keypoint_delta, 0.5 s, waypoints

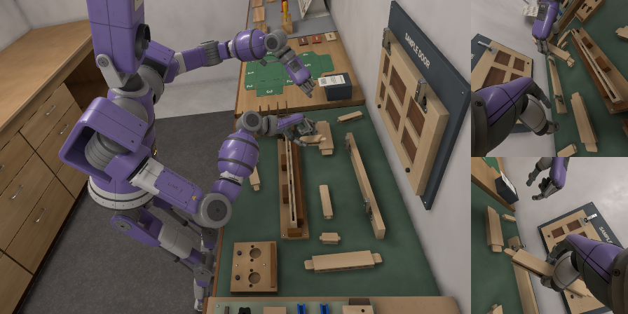R 113 704 812, 58 78 -23, 73 -37 58, 21, tips 15 28 124, 23 64 125, 5 64 125, -10 43 56. L 148 675 1052, 38 91 16, -29 -5 96, 19, tips 15 -23 125, 15 -71 125, 6 -44 74, -10 -40 66. Base. Camera 908, -13 67 73, 98 19 0

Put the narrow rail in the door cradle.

R424517577584421502545436500t503526490i498485495m500486494r500500500 L500500500499500504501500496i500500500m500500500r500500500 B500500500
